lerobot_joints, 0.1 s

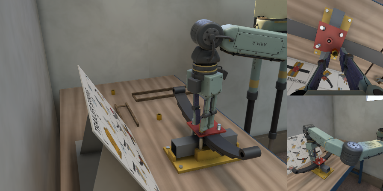R joints -60 97 79 85 84 101 151, 765 166 140, 0 1 -100, -5 100 1, 27. Torso joints 621. Base. Camera 1268 666 515, -49 -78 -39, -84 54 -3
{"j1.pos": -60.2, "j2.pos": 97.3, "j3.pos": 79.1, "j4.pos": 85.5, "j5.pos": 83.9, "j6.pos": 101.3, "j7.pos": 150.6, "grip.pos": 22, "t1.pos": 620.7, "forward.pos": 0.0, "left.pos": 0.0, "turn_left.pos": 0.0}

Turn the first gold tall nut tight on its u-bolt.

{"j1.pos": -60.9, "j2.pos": 100.7, "j3.pos": 82.8, "j4.pos": 85.5, "j5.pos": 80.1, "j6.pos": 98.0, "j7.pos": 124.3, "grip.pos": 22, "t1.pos": 619.9, "forward.pos": 0.0, "left.pos": -0.1, "turn_left.pos": 0.0}
